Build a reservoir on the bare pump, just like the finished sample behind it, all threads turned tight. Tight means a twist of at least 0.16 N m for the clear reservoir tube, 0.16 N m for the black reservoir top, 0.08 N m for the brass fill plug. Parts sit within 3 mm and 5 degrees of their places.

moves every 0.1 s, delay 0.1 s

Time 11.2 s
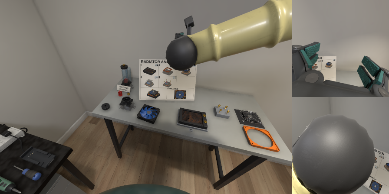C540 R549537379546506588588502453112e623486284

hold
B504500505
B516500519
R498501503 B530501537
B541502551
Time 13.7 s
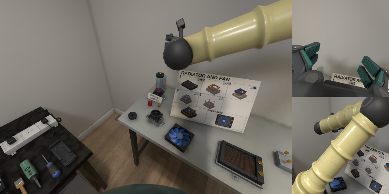C540 R537540389529508596596503471112e623489289

R448522529497473499479
R447527524495472498500
R448532520493472497488e503519522
R450538513491472495500
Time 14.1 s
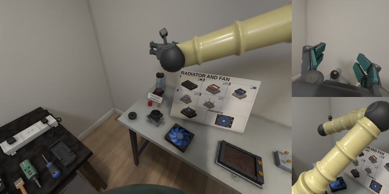C540 R515551401492514599600501508088e623497301

R452543507489472493488
R459550501486472492500
R467555497484474491488
R478560493482478490500e478488505
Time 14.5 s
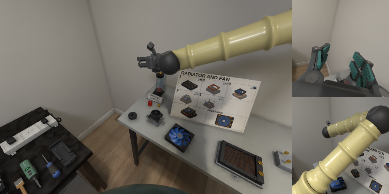C540 R496571403458533584589495546066e621503309

R488561492480482489494e461472499
R497552491481486490500e455467496
R503542491483491491500e449464494
R506538492485493492500e434460492
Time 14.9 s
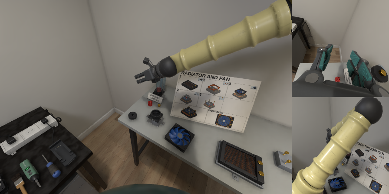C540 R492595400447560560574498567054e608495311

R506534492486494493500e420460490
R507531490486495492500e416466489
R509528490486495492500e422476493
R512529490486495492500e434489499
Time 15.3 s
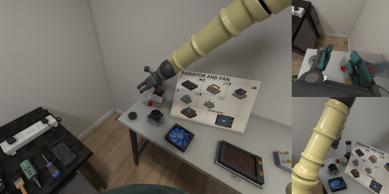C540 R495610396450576541568505573054e580481307

R520536493486495489500e438499507
R528540498487494485500e435507512
R526532507493494486500e448510513
R520520515501496489500e469509510
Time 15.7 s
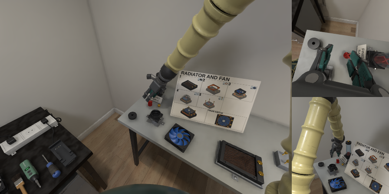C540 R505625395462590521563508578054e553479309

R513508513504498493500
hold
hold
hold
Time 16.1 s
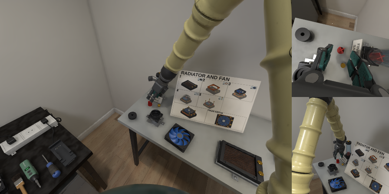C540 R509628399469592523561501579054e545482312

hold
R498510503
R496519506
R494525509
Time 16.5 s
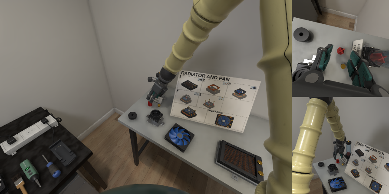C540 R508631400469592523561500579054e545483313

R494525508
R494521505
R495514504
R497507502
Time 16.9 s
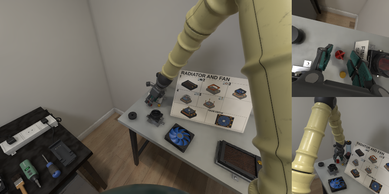C540 R506640403469592523561501579054e544490321

R499502500
hold
R500500499500500500460
R500500500500500500460
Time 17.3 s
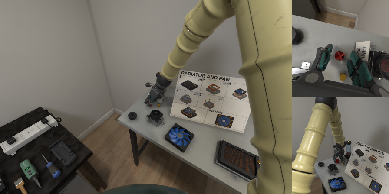C540 R505642403469592524561500579054e544492323

R500500500500500500460
R500499500500500500469
hold
hold
hold
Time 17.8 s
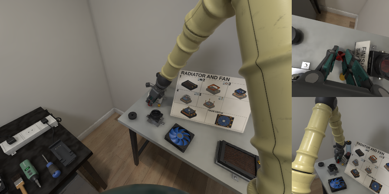C540 R506642403469592523561500579022e544491323

hold
R500493500
R500486500
R500479499
R499478499
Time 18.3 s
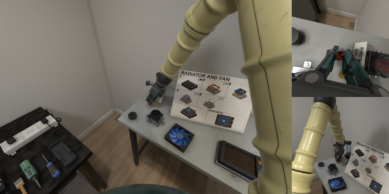C540 R506638403469592524561500579022e544490321

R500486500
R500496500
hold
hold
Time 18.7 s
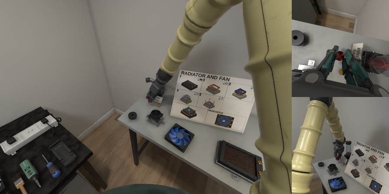C540 R506633403469592523561500579022e542486317

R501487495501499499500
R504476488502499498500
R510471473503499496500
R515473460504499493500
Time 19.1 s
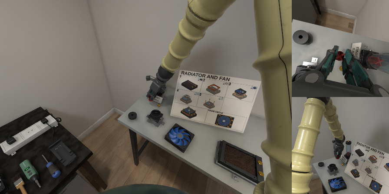C540 R507626399470592525560497580022e541482312

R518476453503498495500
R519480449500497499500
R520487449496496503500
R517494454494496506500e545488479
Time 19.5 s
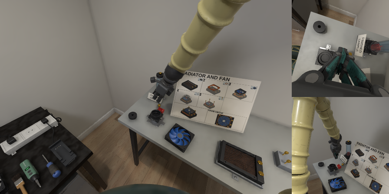C540 R515616379473592527557492582000e545470293

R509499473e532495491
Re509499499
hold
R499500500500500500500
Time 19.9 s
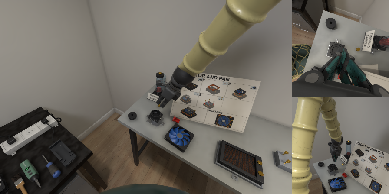C540 R519616369468592523555498583000e558466287

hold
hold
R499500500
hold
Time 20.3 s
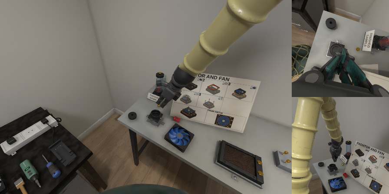C540 R519616369468592523555498583000e558466287

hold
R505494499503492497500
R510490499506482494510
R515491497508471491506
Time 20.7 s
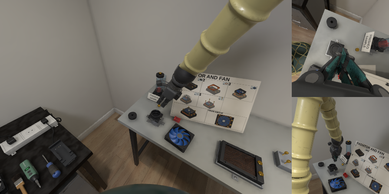C540 R520614369469592523548494588000e558466286

R519495497511462488509
R521501497513457486500
R521505497513455484508
R519507496512455484500
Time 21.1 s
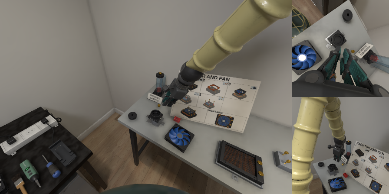C540 R529613368473594523489474596014e567465284

R517508497512455484507
R518509497511454485500
R518510497510454486506e528508505
R517511497508453487500
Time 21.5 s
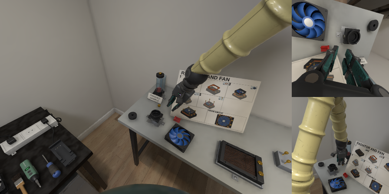C540 R537617366479595523425469559027e576467285

R516511497507453488507
R516511497506453490500
R516512497506452491500
R517514497506452492500
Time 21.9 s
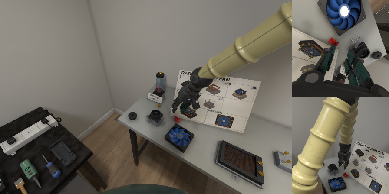C540 R544622365480596519402482490036e593473288

R516515497505452493500e556532508
R514516497505454493500e554535509
R513516498505458494500e544533508
R509516498504468496500
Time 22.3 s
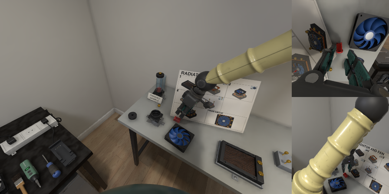C540 R551629364479597512432495427036e616487292

R504514499503479497500
R501508499502489498500
hold
hold
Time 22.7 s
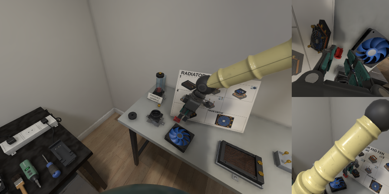C540 R553634364480597510455500411036e625494295

hold
R500511500500502500500
R500521500500503500500
R499523500
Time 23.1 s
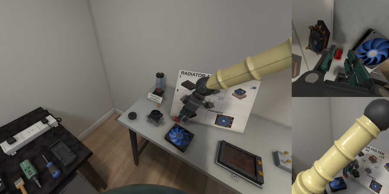C540 R553637364480597511453500412036e623494297

R499519500
R500517500
R500515500
R500508500
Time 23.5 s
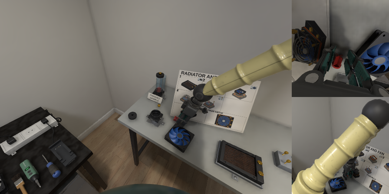C540 R553645364480597511452500412036e618496304

R500502500
hold
R499500500500500500464
R499500500
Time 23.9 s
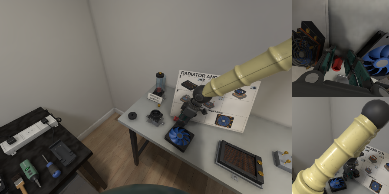C540 R553647364480597511452500412036e617497305

hold
hold
hold
hold
R500493499e506499494
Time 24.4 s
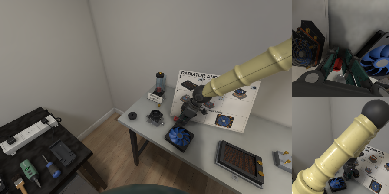C540 R553647364480597511452500412021e617497305

R500485499e509497488
R499479498e510495484
R499478498
R499486499
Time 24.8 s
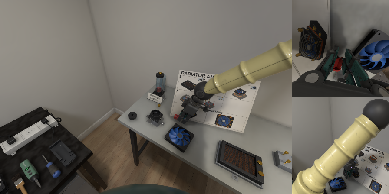C540 R553640363480597511452500412021e620495301

hold
hold
hold
R496488500503497493500
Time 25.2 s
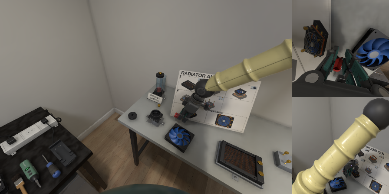C540 R553638363480597511452500412021e622494298

R492477501506493486500e446461494
R484473501508489479500e434460496
R478476502509487474500e435469501
R478480503508487472500e441480507
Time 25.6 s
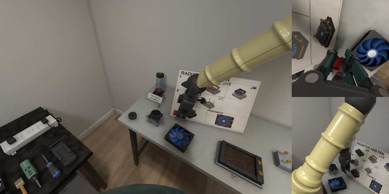C540 R549629364501598519466518408021e605482296

R479483504507487472500e453492514
R477484503505487472500e460501520
R475485503504487472500e462507526
R475487503503488471500e462513532
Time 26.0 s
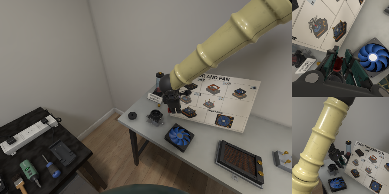C540 R539621365536588532496536407021e582477301

R476490503502490471500e452513530
R476492503501491472500e432508520
R475492502500492472500e420505511
R473493502499493471500e429515518
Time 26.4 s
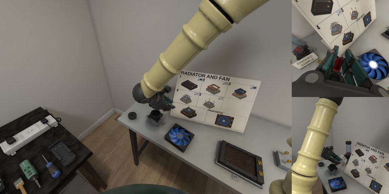C540 R528616366563565543526534410021e560482312

R473496503498494470500e442529528
R473502504497495469500e449539533
R472505502497496469500e443541528
R474510501497497473500e438537517
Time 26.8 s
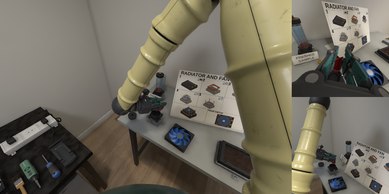C540 R516615367581534547545516412021e534492321

R481515500497499478500e449536515
R490514500498500486500e472530514
R497508501499500494500e491515508
hold
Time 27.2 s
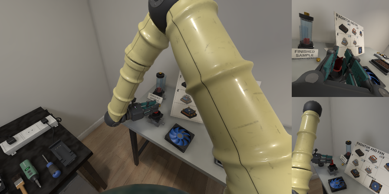C540 R509620367587511548548500412021e514507328

hold
R500501500
R502509501
R504516500e497512508
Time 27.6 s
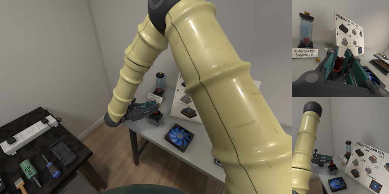C540 R509621367587511548548500412021e513508329

R502517500e501515512
R501513500e505515513
R501510500e504511509
R500508500e500508505
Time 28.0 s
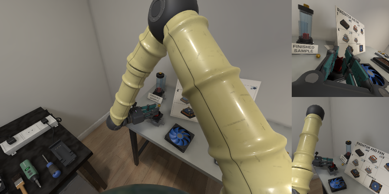C540 R510627368587511548548500412021e513514333

Re499504502
hold
hold
R500500500500500500500
hold
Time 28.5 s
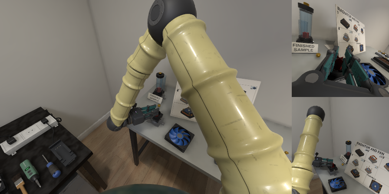C540 R510629368587510548548500412021e513516335

hold
hold
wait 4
R500500500500500500524
hold
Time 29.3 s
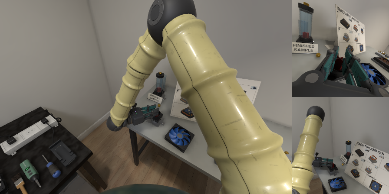C540 R510629368587510548548500412021e513516334

hold
hold
hold
hold
R500486500501500503500
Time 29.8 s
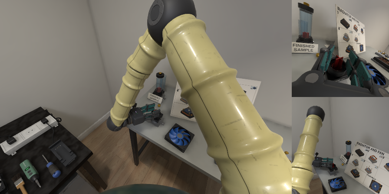C540 R510629368587510548548500412046e513516334

R500474501501500508500e523473489
R504470507501500517500e537461483
R507473516501500525500e541451472
R508475521499500531503e549448466
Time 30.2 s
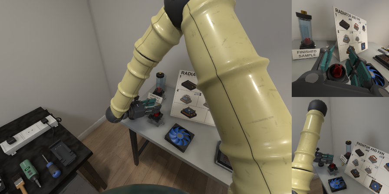C540 R511619370584525548548510413046e522505330

R506479521497500537500e556447459
R506483521496499542503e559450453
R506486521495499545500e561458453
R505485522495499545503e565468458
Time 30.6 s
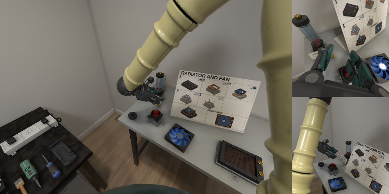C540 R513611379557568546537529412050e544483313

R506483526496501546500e569481467
R508481531497504546500e575495478
R512477539498508539504e571508492
R517475547500514526500e552515504
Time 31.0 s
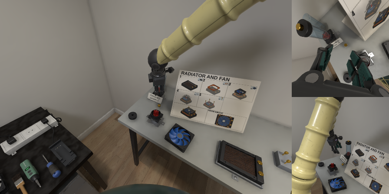C540 R516603392503592540509540409056e572474299

R518475552500519516504
R516476553500521510500
R516477554501521508505
R516480556501521508500
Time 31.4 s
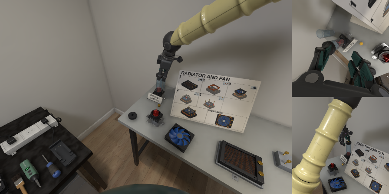C540 R523591414493591541474538411064e587480303

R515486558500521507500e489516526
R513493560498522504500e480520533
R509504556494521501500e471527541
R506515548487519498500e465538549
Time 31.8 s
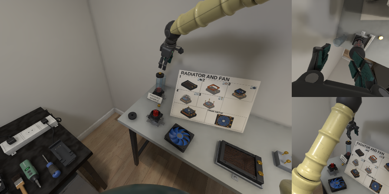C540 R529586436496591541447533422066e582488315

R505526540481518497500e464550554
R503540527478517501500e474558553
R500549514479516504500e485560545
R500543505486511505500e494545530
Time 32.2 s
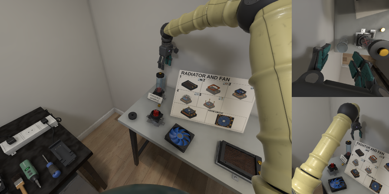C540 R531599454504599510425510435066e569508336

R499530500493507504500
R499513498498503502500
hold
R500500500500500500500
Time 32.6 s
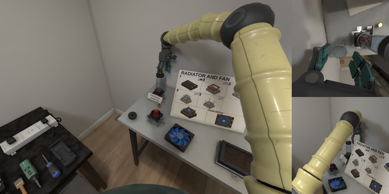C540 R531610455500600500419500441066e568521345

hold
R500503500
R500512501
R501521502
